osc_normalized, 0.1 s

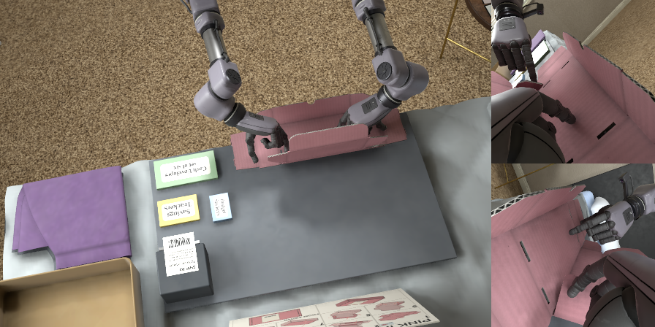R 487 -152 755, 60 6 -80, 2 100 9, 48, tips 15 3 124, 24 89 126, 5 43 74, -11 40 66, -27 37 60. L 472 98 727, 13 -5 -99, 9 100 -4, 75, tips 15 16 120, 26 -105 124, 5 -44 74, -11 -40 67, -27 -38 60. Base. Camera 1310 -291 2216, -49 4 -87, 24 97 -9

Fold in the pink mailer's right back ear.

[0.011, 0.020, -0.009, 0.006, -0.027, 0.004, -0.03, 0.000, 0.000, 0.000, 0.002, 0.007, -0.004, 0.000, 0.000, 0.000, 0.000, 0.000, 0.000, 0.000, 0.000, 0.000, 0.000, 0.000, 0.000, 0.000, 0.000, 0.000, -0.25, 0.000, 0.000, 0.000, 0.000, 0.000, 0.000, 0.000, 0.000, 0.000, 0.000, 0.000, 0.000, 0.000, 0.000, 0.000, 0.000, 0.000, 0.000]
